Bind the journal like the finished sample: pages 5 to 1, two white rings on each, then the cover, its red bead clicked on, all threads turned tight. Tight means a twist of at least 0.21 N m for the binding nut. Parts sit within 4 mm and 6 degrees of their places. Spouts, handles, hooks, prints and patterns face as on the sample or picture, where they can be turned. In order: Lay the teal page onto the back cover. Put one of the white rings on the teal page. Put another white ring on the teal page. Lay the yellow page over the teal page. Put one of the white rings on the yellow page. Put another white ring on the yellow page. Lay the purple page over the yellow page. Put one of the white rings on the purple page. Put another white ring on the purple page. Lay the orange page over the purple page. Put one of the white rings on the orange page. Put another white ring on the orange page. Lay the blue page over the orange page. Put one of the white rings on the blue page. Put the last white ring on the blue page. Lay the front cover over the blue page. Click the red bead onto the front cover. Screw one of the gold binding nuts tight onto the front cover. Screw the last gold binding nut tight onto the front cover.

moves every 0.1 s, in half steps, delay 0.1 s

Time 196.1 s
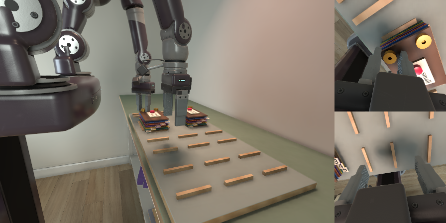C515 R503538363500600500534500406085e473422341 L472549429500600500597500474033e452425422

L498500500500392500500
L498498500500392500500
L498498498502392500500
L498498498502392500500
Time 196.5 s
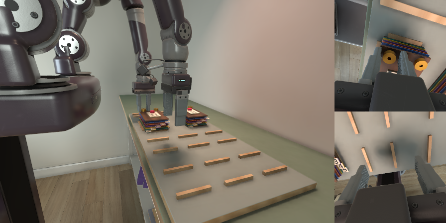C515 R503538363500600500534500406085e473422341 L472549429500600500586501552033e452425422

L498498498502392498500
L498498500500416498500
L498498498500460500500
hold
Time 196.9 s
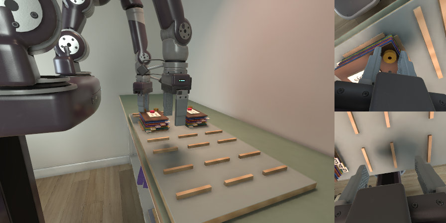C515 R503538363500600500534500406085e473422341 L472549429500600500528500596033e452425422

L498500498500500500500
hold
L498498500500500500467
hold
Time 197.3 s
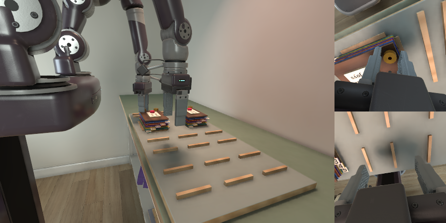C515 R503538363500600500534500406085e473422341 L472549429500600500524500597033e452425422

hold
hold
L498498498500524500500
L498498498500568500500
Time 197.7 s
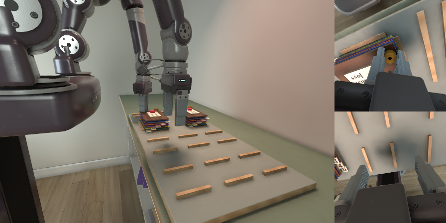C515 R503538362500600500534500406085e473422341 L472549429500600500524500597022e452425422

L498498498500598500500
L498498500498606500500
L498498500498608500500
L498498500500608500500
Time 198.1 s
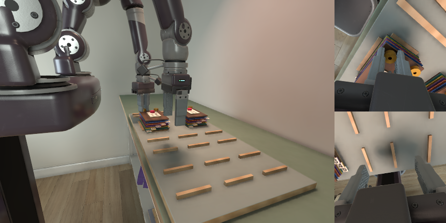C515 R503538363500600500534500406085e473422341 L472549429500600500576500565022e452425422

L498498498500608500500
L498498500498608500500
L498498500498608500500
L498498498500608500500
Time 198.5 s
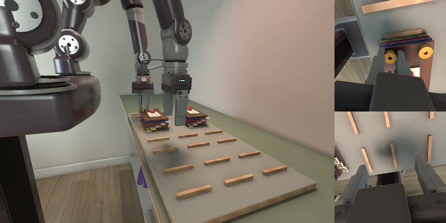C515 R503538363500600500534500406085e473422341 L472549429500600500599500490022e452425422

L500500498500608500500
L500498500500608502500
L498498500500608502500
L498500500498608500500
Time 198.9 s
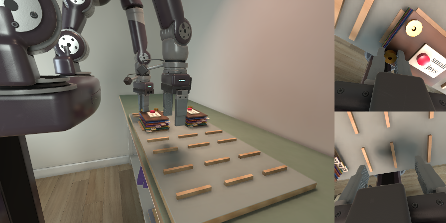C515 R503538363500600500534500406085e473422341 L472549429500600500562500421022e452425422

L498500498500608500500
L498498498500608502500
L498498500500608502500
L498500500500608500500
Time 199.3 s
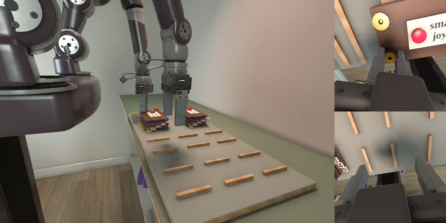C515 R503538363500600500534500406085e473422341 L472549429501600500486500401022e453425422

L498500500500608500500
L498498500500608502500
L498498500500608502500
L498500498502610500500
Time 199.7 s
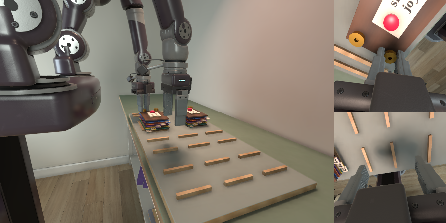C515 R503538363500600500534500406085e473422341 L472549429500600499419500441022e453425423

L498500498502610500500
L498498500500608500500
L498498500500608500500
L498498498500608500500
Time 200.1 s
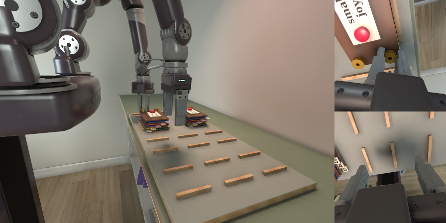C515 R503538363500600500534500406085e473422341 L472549429500600500402500518022e453425423

L498498498500584500500
L498498500500540500500
L498498500500510500500
hold
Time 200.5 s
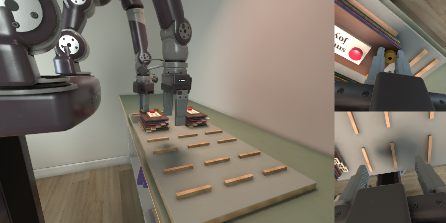C515 R503538363500600500534500406085e473422341 L472549429500600500428500569022e453425423

hold
L498498498500500500511
hold
hold
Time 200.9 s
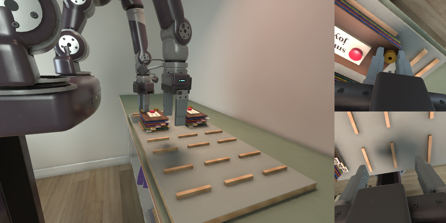C515 R503538363500600500534500406085e473422341 L472549429500600500428500569033e453425423

hold
L500498500502476500500
L500498500502432500500
L498498498500402500500
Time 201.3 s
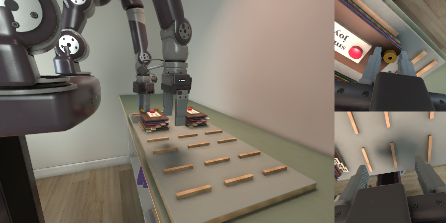C515 R503538363500600500534500406085e473422341 L472549429500600500419500559033e453425422

L498500498500394500500
L498500500500392500500
L498498500500392500500
L498498498500392500500
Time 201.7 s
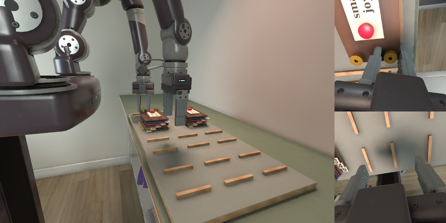C515 R503538363500600500534500406085e473422341 L472549430500600500401500484033e453425422

L498498498502392500500
L498498498502392500500
L498498498500392500500
L498498498500392500500
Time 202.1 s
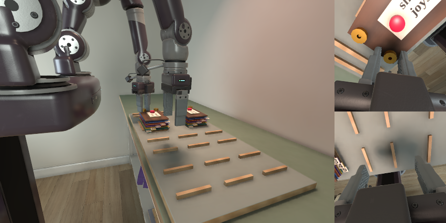C515 R503538363500600500534500406085e473422341 L472549429500600500443500418033e453425422

L498498500500392500500
L498500500500392500500
L498500498500392500500
L498498498500392500500
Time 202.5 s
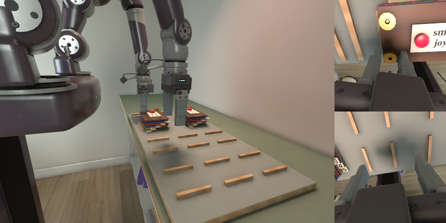C515 R503538363500600500534500406085e473422341 L472549429500600500520500402033e452425422

L498498498500392500500
L498498498500392500500
L498498498500392500500
L498498500500392500500
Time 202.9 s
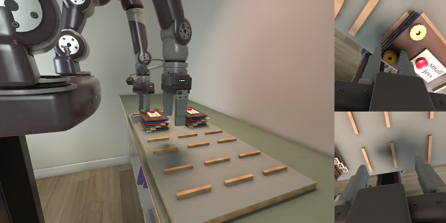C515 R503538363500600500534500406085e473422341 L472549429500600500584500446033e452425422

L498500500502392500500
L500500498502392500500
L500498498500392500500
L498498498500392500500
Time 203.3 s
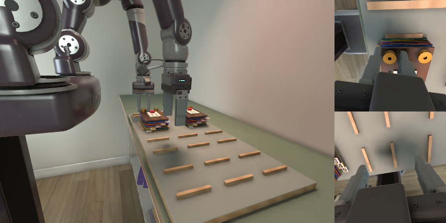C515 R503538363500600500534500406085e473422341 L472549429500600500599500514033e453426422

L498498500500392500500
L498498498502392500500
L498498498502392500500
L498498498500416498500
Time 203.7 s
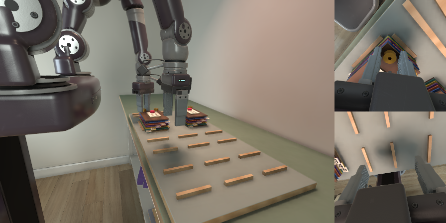C515 R503538363500600500534500406085e473422341 L472549429500600500550500586033e453426422

L498498500500460498500
L498498500500490500500
hold
hold
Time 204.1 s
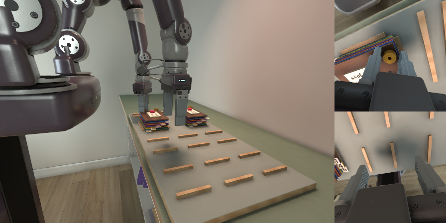C515 R503538363500600500534500406085e473422341 L472549429500600500524500597033e452425422

L498500498500500500467
hold
hold
hold
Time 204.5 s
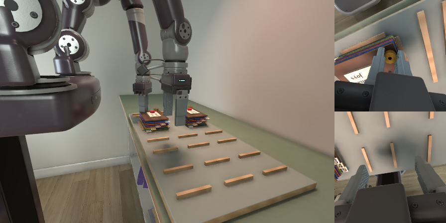C515 R503538362500600500534500406085e473422341 L472549429500600500524500597022e452425422

L498498500500508500500
L498498500500546500500
L498498500500584500500
L498498500500604500500
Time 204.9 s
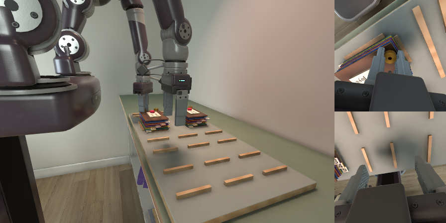C515 R503538362500600500534500406085e473422341 L472549429500600500545500589022e452425422

L498498500500608500500
L498498500500608500500
L498500500498608500500
L498498500498608500500
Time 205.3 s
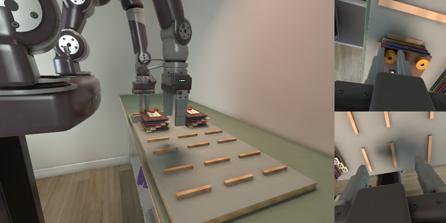C515 R503538362500600500534500406085e473422341 L472549429500600500596500530022e453425422

L500498500500608500500
L500500498500608500500
L500500500500608500500
L498498500498608500500
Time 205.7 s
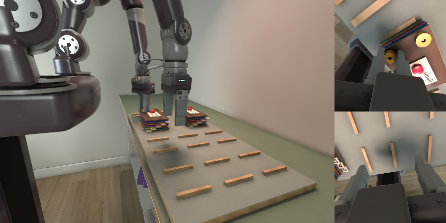C515 R503538362500600500534500406085e473422341 L472549429500600501588500452022e453425422

L498500500498608500500
L498500498500608500500
L500500498500608502500
L498498500500608502500
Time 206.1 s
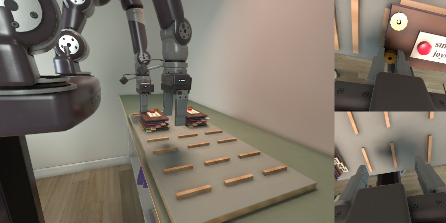C515 R503538362500600500534500406085e473422341 L472549429501600500536500407022e453425422

L498500500500608500500
L498500498500608500500
L498498498500608502500
L498498498500608502500
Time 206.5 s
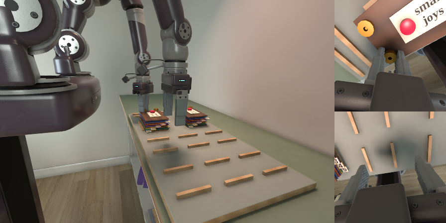C515 R503538363500600500534500406085e473422341 L472549429501600500449500414022e453425422

L498500500500608502500
L498500500500608500500
L498500500500608500500
L498498500500608502500
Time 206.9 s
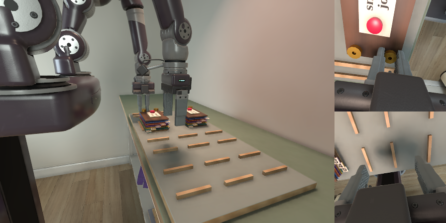C515 R503538362500600500534500406085e473422341 L472549429501600500403501477022e453425423

L498498500500608500500
L498500500500608500500
L498500498502600500500
L498498498500564500500
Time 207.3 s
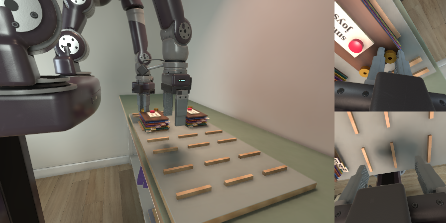C515 R503538362500600500534500406085e473422341 L472549429500600500416500554022e453425423

hold
hold
hold
L500498500502500500511
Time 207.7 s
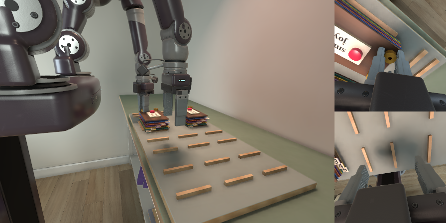C515 R503538363500600500534500406085e473422341 L472549429500600500427500569022e453425423

hold
hold
hold
hold
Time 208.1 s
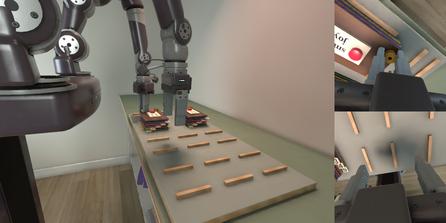C515 R503538363500600500534500406085e473422341 L472549429500600500427500569022e453425422

hold
hold
L498500498500500500500
L498500498500476500500
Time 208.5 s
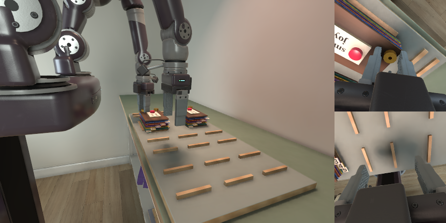C515 R503538363500600500534500406085e473422341 L472549429500600500427500569033e453425422

L498498500500434500500
L498498500500406500500
L498498498500396500500
L498498498500394500500
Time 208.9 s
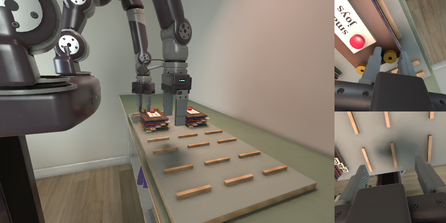C515 R503538363500600500534500406085e473422341 L472549429500600500403500525033e453426423

L498498498500396500500
L498498500500396500500
L498498500502394500500
L498498498500394502500
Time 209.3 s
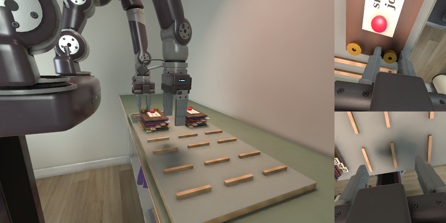C515 R503538363500600500534500406085e473422341 L472549430500600500414500449033e453425423

L498500498500394500500
L498500500500396500500
L498498498500396500500
L500498498500394500500
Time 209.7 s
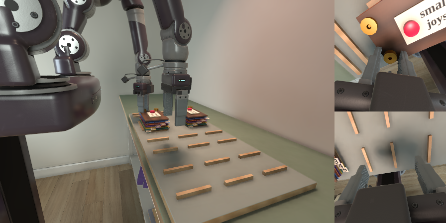C515 R503538363500600500534500406085e473422341 L472549430500600500475500403033e453426423

L498498498500394500500
L498498498500394500500
L498498500500396500500
L498498500500396500500
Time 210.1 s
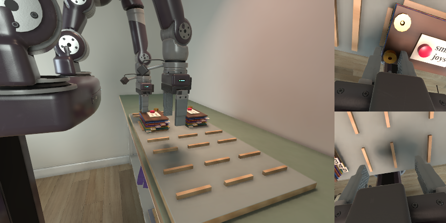C515 R503538363500600500534500406085e473422341 L472549429500600500551500414033e453425423

L498498498500394500500
L498500498500394500500
L500500498502396500500
L500498498502396500500
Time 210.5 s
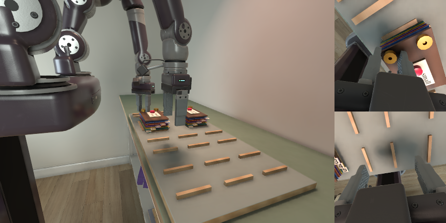C515 R503538363500600500534500406085e473422341 L472549429500600500597500475033e453425423

L498498498500394500500
L498498500500394500500
L498498500500394500500
L498498498500418500500
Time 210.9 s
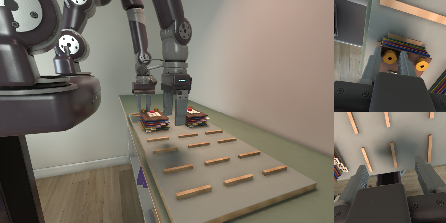C515 R503538363500600500534500406085e473422341 L472549429500600500586500551033e453425423

L498498498500460500500
hold
hold
L498500500500502500467
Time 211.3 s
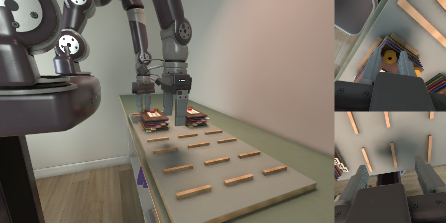C515 R503538363500600500534500406085e473422341 L472549429500600500569500573033e453425423

hold
hold
hold
L498498498500506498500
L498498498500544498500
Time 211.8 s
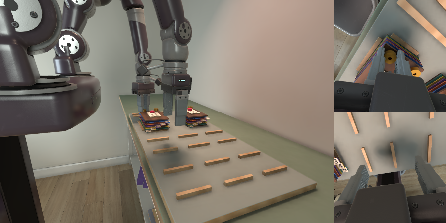C515 R503538362500600500534500406085e473422341 L472549429500600500569500572022e453425423

L498498498500586500500
L498498498500608500500
L498498498500610498500
L500498500500610500500
